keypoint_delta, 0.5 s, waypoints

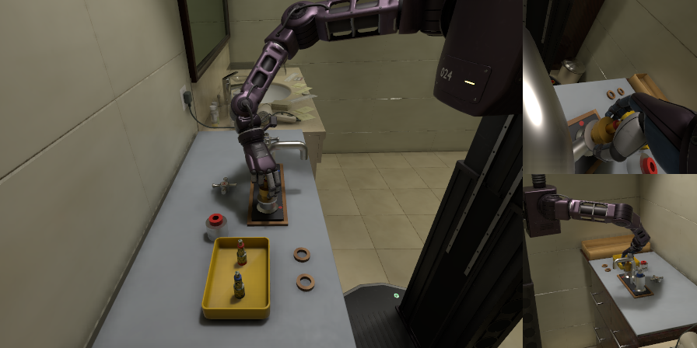R 2 411 574, 0 100 0, 42 0 -91, 44, tips 12 11 105, 20 68 105, 5 67 106, -9 35 47, -19 35 43. Base. Camera 1321, -2 54 84, 100 3 0

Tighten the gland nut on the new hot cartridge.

R500501499459499447542499557t500499500i500502500m500503500r500500507l501498505 B500500500
